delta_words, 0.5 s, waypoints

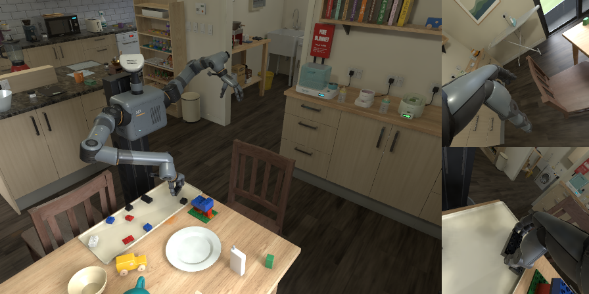R -240 1041 1260, -1 100 0, 31 0 95, 57, tips 16 11 124, 27 85 125, 6 85 124, -13 42 58. L 60 674 1667, 1 100 0, -91 1 42, 96, tips 17 13 122, 29 -106 123, 6 -107 125, -18 -107 121. Base. Camera 1106, 0 52 85, 100 0 0

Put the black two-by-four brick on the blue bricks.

R right 46 up 65 near 35 cw 5 close 15t504541489i498479497m500478494r500501499 L right 0 tipaway 0 B500500500
